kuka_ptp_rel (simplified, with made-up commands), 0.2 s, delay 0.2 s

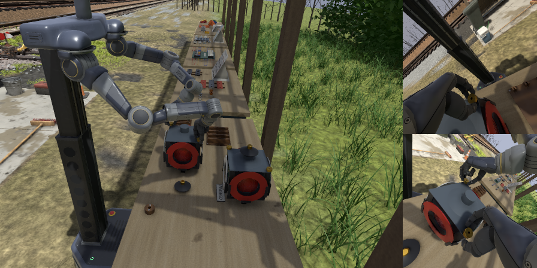R joints 15 57 -53 47 79 -90 -91, 539 -76 213, 0 0 -100, -35 94 0, 32, tips 15 24 124, 24 70 125, 6 70 125, -10 40 66, -22 39 59. L joints 22 71 -99 73 106 -95 -120, 382 81 214, 0 0 -100, 99 15 0, 17, tips 15 -31 124, 25 -64 126, 5 -62 125, -10 -42 56, -22 -42 51. Torso joints 820. Base. Camera 553 -1158 841, 0 87 -48, 100 3 5

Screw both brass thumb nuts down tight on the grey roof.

R: PTP_REL {A1 -1.47, A2 1.10, A3 -0.12, A4 -2.67, A5 -0.09, A6 -1.15, A7 -2.82}
R: GRIP(31.2)
L: PTP_REL {A1 -0.59, A2 0.12, A3 -0.08, A4 0.04, A5 -0.69, A6 -0.65, A7 -1.63}
L: GRIP(2.0)
